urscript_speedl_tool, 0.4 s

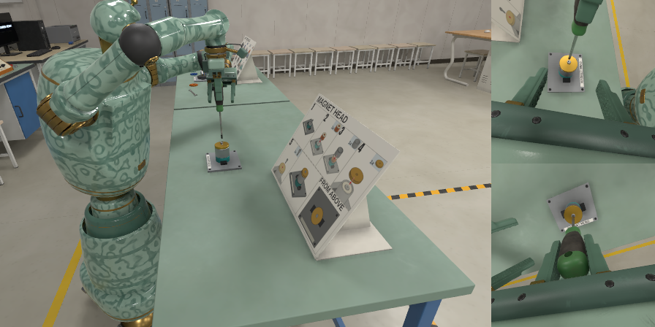R -94 289 1009, 1 100 0, 5 0 -100, 32. L -97 332 1107, -2 68 -74, -100 -1 3, 72. Base. Camera 540, -1 48 88, 100 2 0

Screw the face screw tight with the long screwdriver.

speedl(in_tool([-0.004, 0.001, 0.027, 0.00, 0.00, 0.00]), a=5) # right
rq_move(255) # right
speedl(in_tool([0.000, 0.000, 0.000, 0.00, 0.00, 0.00]), a=5) # left
rq_move(89) # left
set_base([0.000, 0.000, 0.000])
